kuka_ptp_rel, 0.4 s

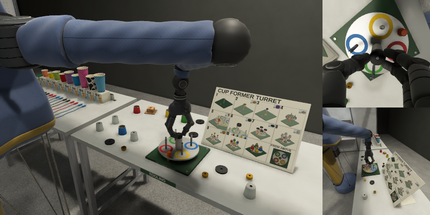R joints 93 65 -112 114 -72 -7 -3, 622 -441 127, -1 0 -100, -78 63 0, 25, tips 0 -24 176, 15 24 177, -15 23 178. Torso joints 836. Base. Camera -248 -944 710, 75 53 -40, 57 -82 -2

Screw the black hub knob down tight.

PTP_REL {A1 -0.98, A2 0.36, A3 1.38, A4 0.12, A5 -0.53, A6 -0.19, A7 41.10}
GRIP(10.4)
SET_torso({t1 -0.9})
